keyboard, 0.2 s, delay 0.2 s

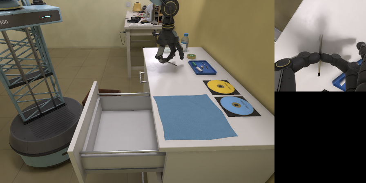R 164 371 853, 6 100 5, 76 -8 64, 0, tips 0 -13 158, 30 100 173, 0 10 160, -30 100 173. Camera 1216, 0 56 83, 100 0 0

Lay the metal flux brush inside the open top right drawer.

> a27 r3 s40 i1 q7
